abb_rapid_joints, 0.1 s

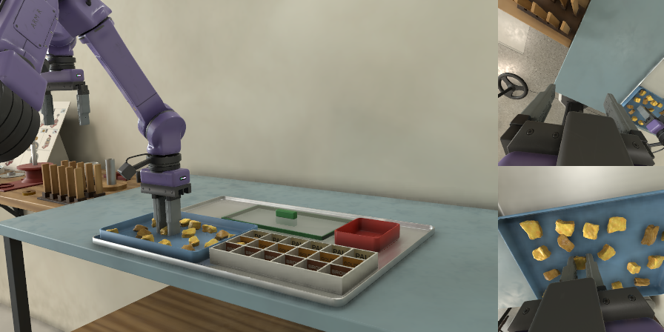R joints 145 -10 -15 119 42 -38 -10, 434 -308 23, 0 0 -100, -27 -96 0, 21. L joints 136 -9 28 57 16 -96 57, 586 38 230, 0 0 -100, 0 -100 0, 94. Torso joints 684. Base. Camera -494 -815 327, 93 33 -17, 33 -94 -3
T_ROB_R: MoveAbsJ [145.0,-9.6,-15.4,118.5,41.6,-38.2,-9.7], vmax, fine, tool0;
T_ROB_R: g_MoveTo 20.5;
T_ROB_L: MoveAbsJ [135.8,-8.5,27.6,56.5,15.9,-96.5,57.3], vmax, fine, tool0;
T_ROB_L: g_MoveTo 94.0;
Set_torso [684.3];
Set_base [0.0,0.0,0.0];

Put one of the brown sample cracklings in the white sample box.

T_ROB_R: MoveAbsJ [146.2,-9.9,-15.6,118.8,41.5,-39.3,-9.2], vmax, fine, tool0;
T_ROB_R: g_MoveTo 19.6;
